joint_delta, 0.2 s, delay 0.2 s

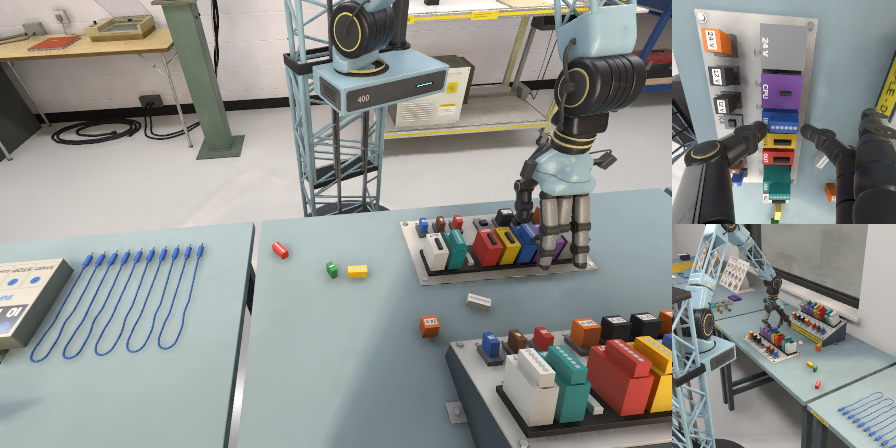R joints -24 37 -23 111 24 35 6, 681 57 108, 2 0 -100, 94 -35 2, 44, tips 0 -34 175, 30 107 171, 0 33 178, -30 97 175. Torso joints 517. Camera 964 -509 585, -67 30 -68, 44 90 -3

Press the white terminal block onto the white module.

R526494500472391522364512t500493501i500517487m500506500r500525483
